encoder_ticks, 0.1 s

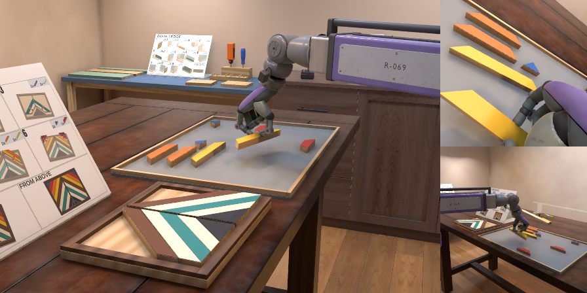R joints 29 91 37 5 -68 -13, 564 -256 60, -22 7 -97, 93 -29 -24, 3, tips 18 29 106, 19 63 105, 7 32 71, -8 28 64, -17 31 57. Torso joints 680. Base. Camera 227 983 392, 32 -91 -27, -94 -33 1
2381,3086,37,2107,1270,1904,3,18,29,106,19,63,105,7,32,71,-8,28,64,-17,31,57,680,0,0,2048

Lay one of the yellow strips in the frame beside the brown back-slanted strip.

2295,3086,20,2052,1274,2057,0,19,38,101,20,54,100,7,33,69,-8,28,63,-16,30,58,680,0,0,2048
